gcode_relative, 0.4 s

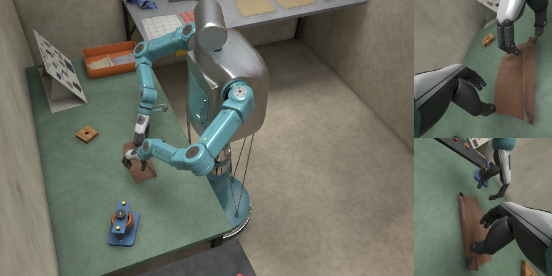R 379 -61 77, 1 0 -100, 73 69 1, 50, tips 15 14 124, 21 79 125, 4 79 125. L 459 86 82, 0 0 -100, -72 69 0, 49, tips 15 -15 125, 21 -79 125, 4 -79 126. Base. Camera 674 1238 1512, -30 -61 -73, -91 41 3

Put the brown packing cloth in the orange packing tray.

T1 G91 G1 X1.0 Y15.7 Z-3.4 A0.0 B0.3 C14.6 S49.9
T2 G91 G1 X20.5 Y-16.0 Z-3.1 A0.0 B0.1 C-14.5 S49.2
